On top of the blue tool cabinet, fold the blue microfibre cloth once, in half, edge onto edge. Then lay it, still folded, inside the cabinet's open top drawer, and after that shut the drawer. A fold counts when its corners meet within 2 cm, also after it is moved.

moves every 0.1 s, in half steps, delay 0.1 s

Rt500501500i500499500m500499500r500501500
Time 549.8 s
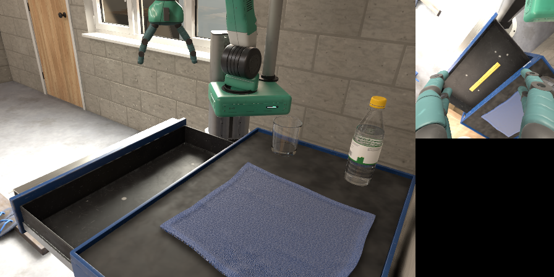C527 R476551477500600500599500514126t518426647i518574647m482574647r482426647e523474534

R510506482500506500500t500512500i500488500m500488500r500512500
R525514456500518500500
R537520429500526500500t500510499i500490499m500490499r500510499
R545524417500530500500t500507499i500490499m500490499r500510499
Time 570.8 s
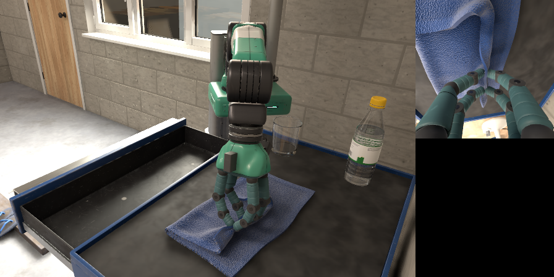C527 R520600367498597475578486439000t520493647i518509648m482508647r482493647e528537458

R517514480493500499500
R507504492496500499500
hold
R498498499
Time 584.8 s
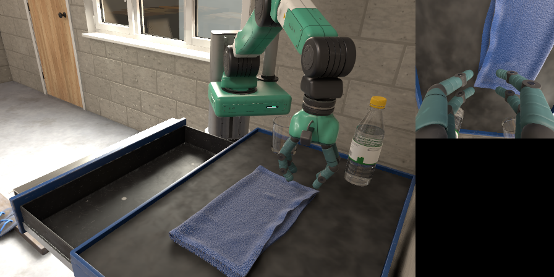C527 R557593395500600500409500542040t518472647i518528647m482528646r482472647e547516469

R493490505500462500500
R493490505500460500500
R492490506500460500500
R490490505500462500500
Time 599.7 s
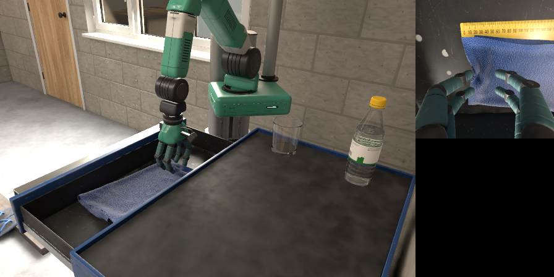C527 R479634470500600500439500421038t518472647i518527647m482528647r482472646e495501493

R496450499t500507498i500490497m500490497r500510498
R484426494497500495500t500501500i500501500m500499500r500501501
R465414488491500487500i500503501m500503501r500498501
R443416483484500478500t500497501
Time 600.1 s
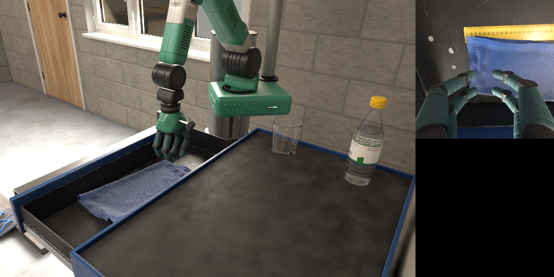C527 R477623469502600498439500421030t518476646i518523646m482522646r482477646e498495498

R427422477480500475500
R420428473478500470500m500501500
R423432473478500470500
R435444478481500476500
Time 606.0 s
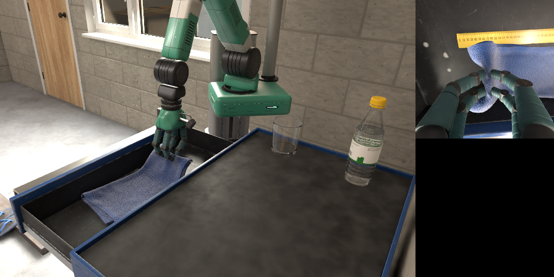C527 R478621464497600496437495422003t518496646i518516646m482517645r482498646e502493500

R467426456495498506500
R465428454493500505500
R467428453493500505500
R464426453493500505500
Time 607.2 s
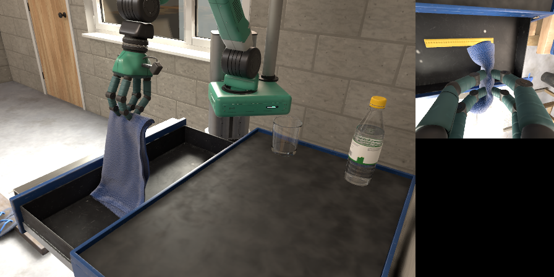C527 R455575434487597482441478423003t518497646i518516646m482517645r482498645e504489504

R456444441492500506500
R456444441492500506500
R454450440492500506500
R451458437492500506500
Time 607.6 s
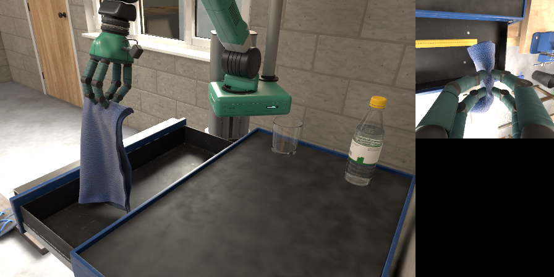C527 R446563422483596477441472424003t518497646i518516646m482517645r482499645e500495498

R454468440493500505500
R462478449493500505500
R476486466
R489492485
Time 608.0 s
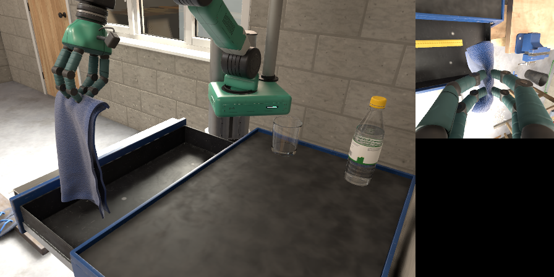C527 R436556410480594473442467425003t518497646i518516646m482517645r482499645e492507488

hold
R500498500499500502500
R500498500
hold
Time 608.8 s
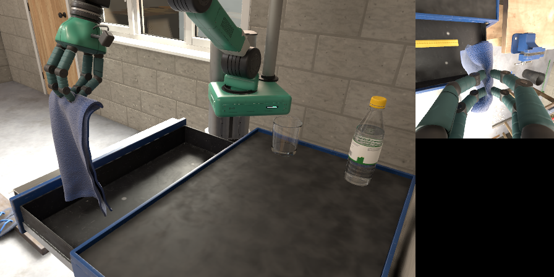C527 R435555408479594472443465426003t518497646i518517646m482517645r482499645e491510487

hold
hold
hold
hold
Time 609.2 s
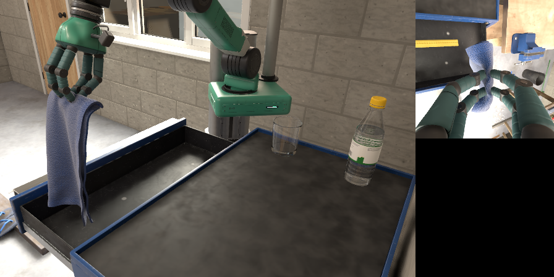C527 R435555408479594472443465426003t518497646i518517646m482517645r482499645e491509487

hold
hold
hold
hold
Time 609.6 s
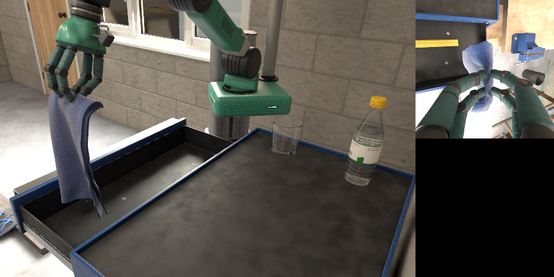C527 R435555408479594472443465426003t518497646i518517646m482517645r482499645e491509487

hold
hold
hold
hold
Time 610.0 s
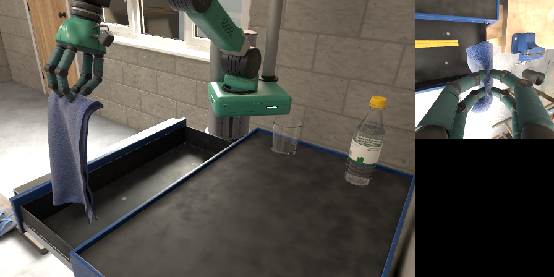C527 R435555408479594472443465426003t518497646i518517646m482517645r482499645e491509487

hold
hold
hold
hold
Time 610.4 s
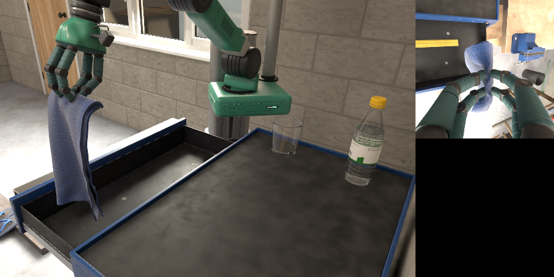C527 R435555408479594472443465426003t518497646i518517646m482517645r482499645e491509487

hold
hold
hold
hold
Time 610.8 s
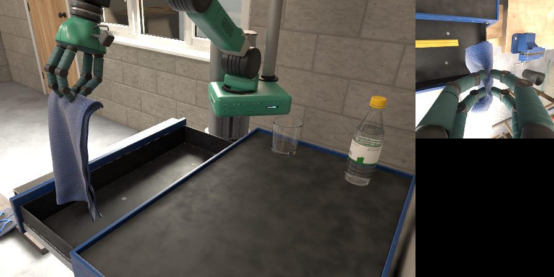C527 R435555408479594472443465426003t518497646i518517646m482517645r482499645e491509487

hold
hold
hold
hold
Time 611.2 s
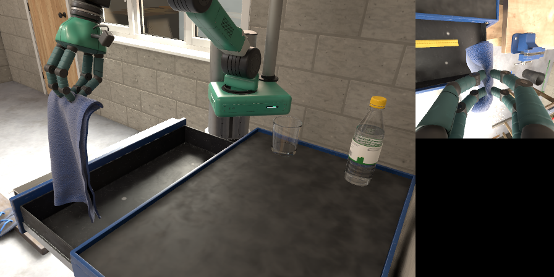C527 R435555408479594472443465426003t518497646i518517646m482517645r482499645e491509487

hold
hold
hold
hold
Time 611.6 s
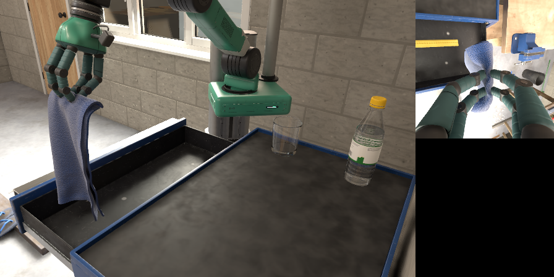C527 R435555408479594472443465426003t518497646i518517646m482517645r482499645e491509487

hold
hold
hold
hold
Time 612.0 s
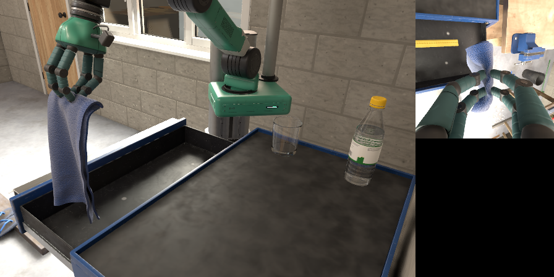C527 R435555408479594472443465426003t518497646i518517646m482517645r482499645e491509487

hold
hold
hold
R505502497500506500500
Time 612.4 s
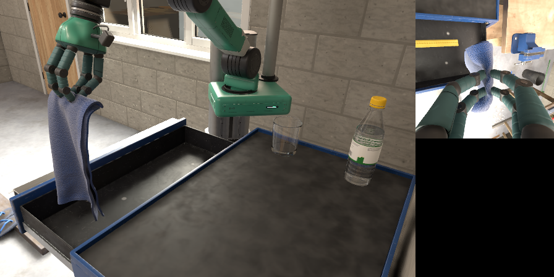C527 R435555408479594472443465426003t518497646i518517646m482517645r482499645e491509487

R509504492500514500500
R513506491499518502500
R511506491499520502500
R512506492500520500500
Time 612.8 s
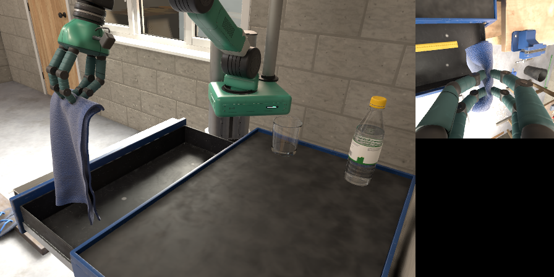C527 R437556407477594474437465431003t518497646i518516646m482517645r482499645e493509486

R513508491500520500500
R512508489500520500500
R512506492500520500500
R512506492500518500500
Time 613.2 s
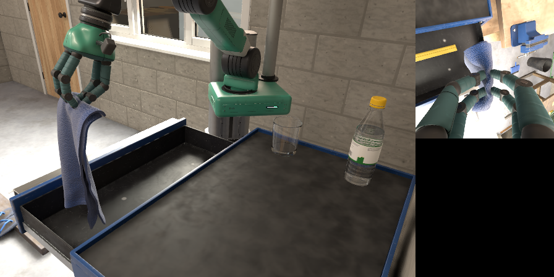C527 R439557405473594477428465440003t517497646i518516646m482517645r482499645e495510483

R511506491500516500500
R507504495500510500500
hold
R500498500
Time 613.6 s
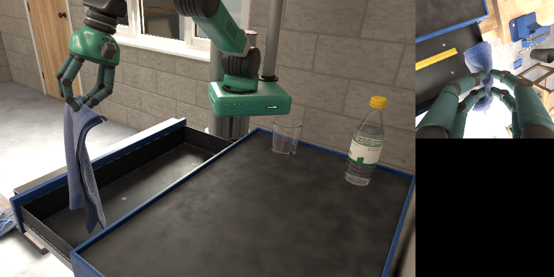C527 R441559404471594480422465448003t517497646i518516646m482517645r482499645e496512481

hold
hold
hold
hold
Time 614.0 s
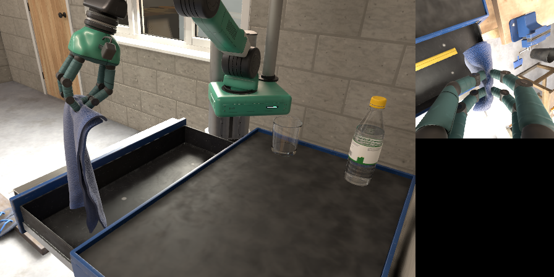C527 R441559404471594480422465448003t517497646i518516646m482517645r482499645e496512481

hold
hold
hold
hold
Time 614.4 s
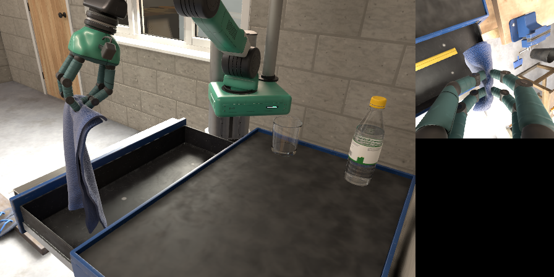C527 R441559404471594480422465448003t517497646i518516646m482517645r482499645e496512481

hold
hold
hold
R509520513501502498500
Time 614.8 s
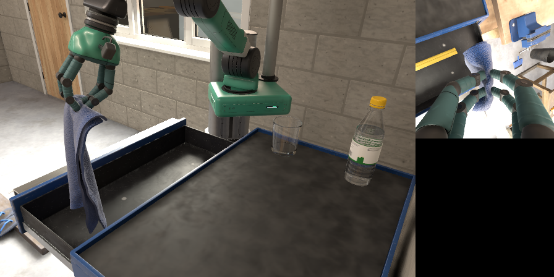C527 R441558404471594480422465448003t517497646i518516646m482517645r482499645e496512481

R521542528504502495500
R531554540505500494500
R532558543504500493500
R532560546504498493500
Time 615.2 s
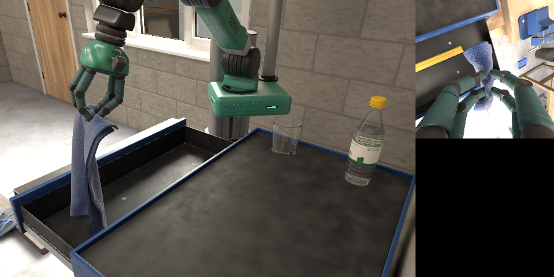C527 R445567410474595483421468447003t517497646i518516646m482517645r482499645e499506485

R533562550504496493500
R535560554505494494500
R537560555505494494500
R535560557505494494500
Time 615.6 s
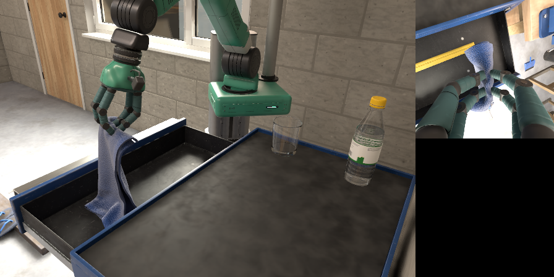C527 R452580420478596485421473444003t517497646i518516646m482517645r482499645e502498492

R537560558505492494500
R534560558507492492500
R533562557507492492500
R530564555507490492500
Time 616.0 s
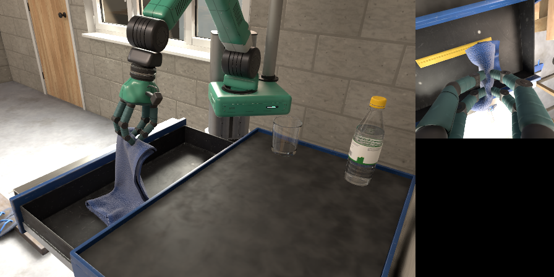C527 R460592432483598487424479439003t517497646i518516646m482517645r482499645e504494496

R531564556507490492500
R531562556507490492500
R530564557507490492500
R530564557507488492500
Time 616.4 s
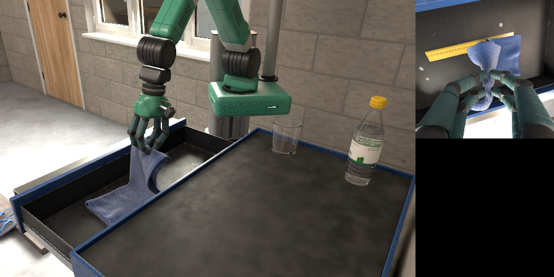C527 R466605443489599490427485433003t518497646i518516646m482517645r482499645e504493498

R530564555507490492500i500459475
R529560552507490492500
R526554549507490495500
R526552549507492495500
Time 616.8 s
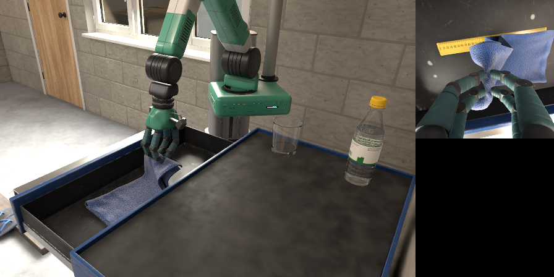C527 R472617453494600493431491428003t518497646i518516646m482517645r482499646e501495497

R526554549507492495500
R525554548507492495500
R525552548507492495500
R525548545504492495500
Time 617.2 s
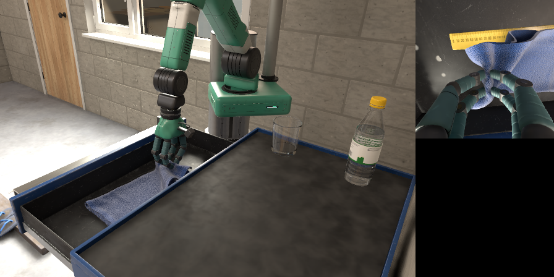C527 R478629464498600498436497423003t518497646i518516646m482517645r482498646e499498494

R521540537504492495500
R513524522
hold
hold
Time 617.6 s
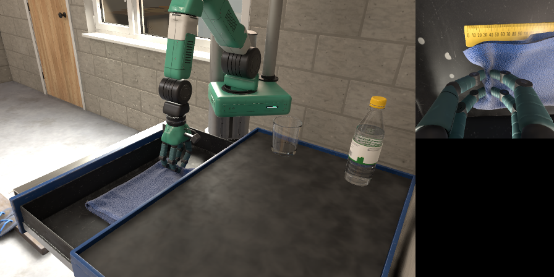C527 R482636470500600500439500421003t518497646i518516646m482517645r482498646e496502492

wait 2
R500498500t500524484i500463478m500466481r500532475
Rt500507494i500480491m500482492r500512490
R499496502t500485500i500502499m500502500r500486500
R498496499t500479501i500511501m500510502r500477501
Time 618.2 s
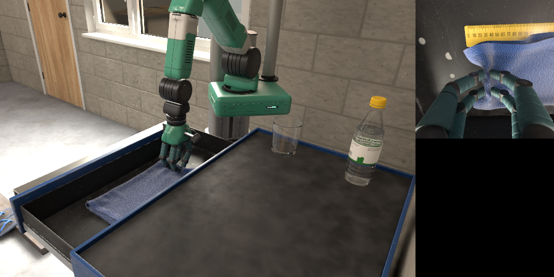C527 R482635471500600500439500421004t518494646i518515645m482516645r482496645e496501492

R498496499t500479500i500514501m500512502r500476501
R500496500t500488500i500511502
R500496500t500497500i500504501m500503500r500494500
R500492500r500501500
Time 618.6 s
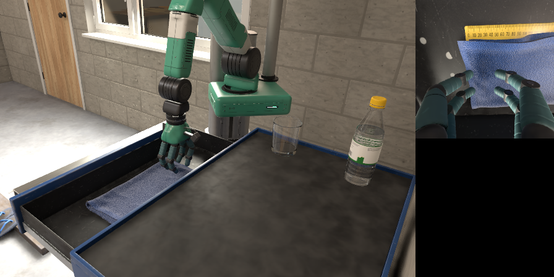C527 R481634470500600500439500421038t518472646i518527647m482526647r482472646e496501492

R500472500t500502500i500499500
R497450497t500501500
R482432487497500497500
R461426474494500492500
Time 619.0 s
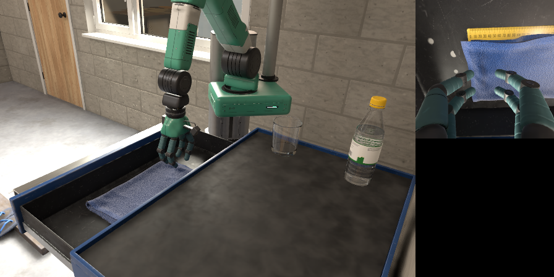C527 R481627470500600500439500421036t518474646i518526647m482526646r482474646e499497496

R437434456491500487500
R422448446489500482500
R416458441487500481500
R413458441486500483500
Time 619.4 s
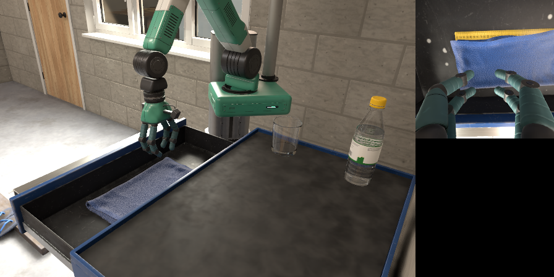C527 R468615461510599493439500421036t518474646i518526647m482526646r482474646e496494502

R413458441486500483500
R415458440486500483500
R416460441486500483500
R419460444487500484500
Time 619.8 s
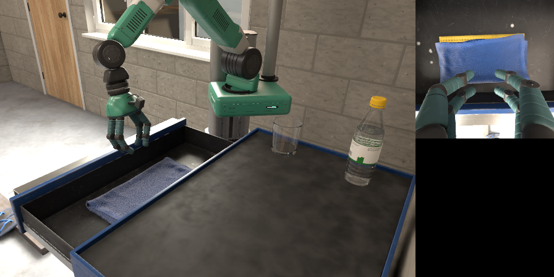C527 R451606449522596484439500421036t518474646i518526647m482526646r482474646e485502501

R430464453488500487500
R448474463491500489500
R473486479
hold
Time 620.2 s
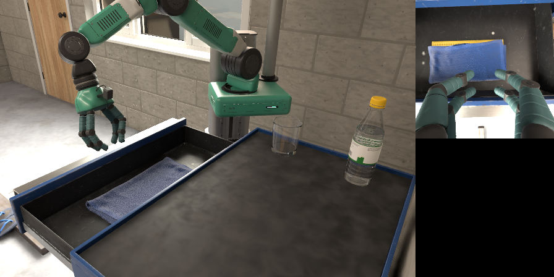C527 R438599440531592477440501420036t518474646i518526647m482526646r482474646e474513499

R498500499
hold
hold
R503518481506502508500t500498500i500502500m500502500r500498500
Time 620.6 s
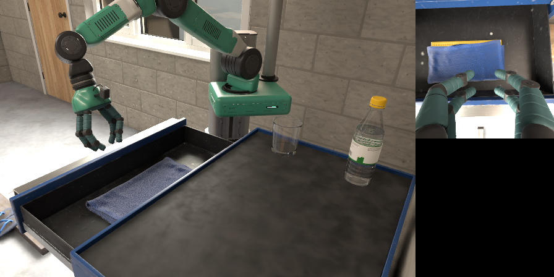C527 R438599439531592477439500420036t518474646i518526647m482526646r482474646e473515498

R506538463513500519500
R507554446519500527500
R506558444521500528500
R506558444521500528500
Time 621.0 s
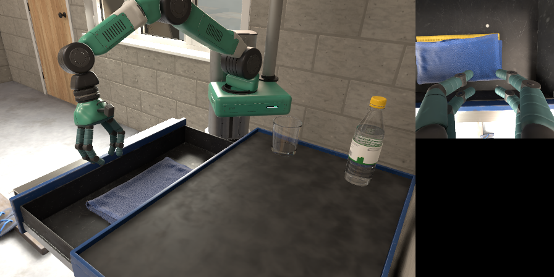C527 R438607432519597486439500421040t518472646i518528647m482528646r482473646e476518492

R506560447519500527500
R505564451516500522500
R504568461511500515500
R502568476506500508500
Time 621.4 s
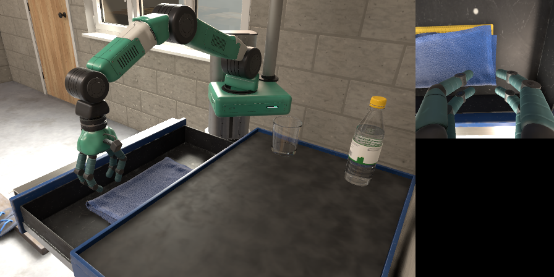C527 R439620422503600499439500421040t518472646i518528647m482528646r482472646e480529480

R502562486
R499552492
R501544496
R501538498
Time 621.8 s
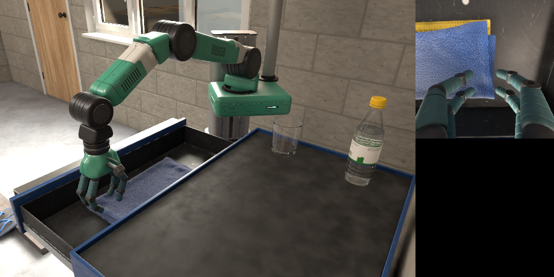C527 R439632419500600501439501421040t518472646i518528647m482528646r482472646e481539475

R500534500
R499522502
hold
hold
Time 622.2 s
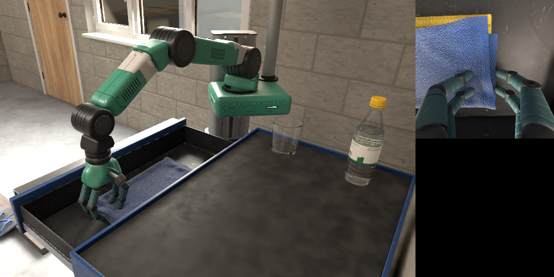C527 R439637419500600500439501421040t518472646i518528647m482528646r482472646e480543474

hold
R502502504t500505500i500494500m500495500r500504501
R506502508
R506502508r500504500
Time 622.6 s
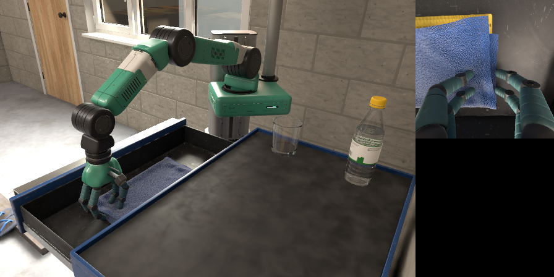C527 R439637419500600500439500421035t518474646i518526647m482526646r482474646e480543474

R505502507t500504500i500494500m500495500r500505500
R505502507t500504500i500494499m500495500r500505500
R505502507t500504500i500494499
R505502507t500504501i500494500m500495500r500504501
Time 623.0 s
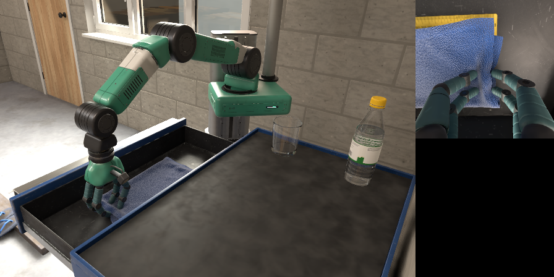C527 R441637421500600500439500421022t518480646i518519647m482521646r482481646e480540474

R503502505t500504500m500495500r500504500
R505502504t500504500i500496500m500495500r500504500
R505502504t500504500i500494500m500495500r500504500
R505502507t500504500m500495500r500504500
